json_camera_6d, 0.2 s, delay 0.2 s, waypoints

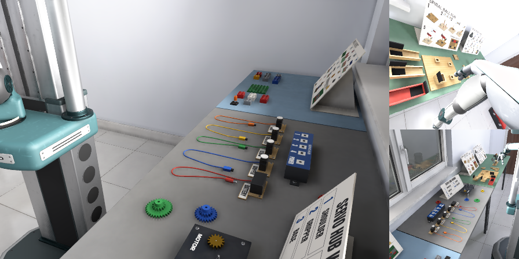R -386 102 170, -1 90 44, 24 43 -87, 96, tips 15 -12 123, 21 106 124, 4 106 125. Base. Camera 452, 1 -90 -44
{"arm": {"position": [-0.386, 0.102, 0.170], "rotation": [0.971, -0.097, 0.218, 0.239, 0.425, -0.873], "gripper": 0.096, "thumb": [0.015, -0.012, 0.123], "index": [0.021, 0.106, 0.124], "middle": [0.004, 0.106, 0.125]}, "base": [0.000, 0.000, 0.000]}

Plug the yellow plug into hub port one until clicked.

{"arm": {"position": [-0.385, 0.102, 0.170], "rotation": [0.971, -0.096, 0.218, 0.238, 0.425, -0.873], "gripper": 0.096, "thumb": [0.015, -0.012, 0.123], "index": [0.021, 0.106, 0.124], "middle": [0.004, 0.106, 0.125]}, "base": [0.025, 0.001, 0.112]}
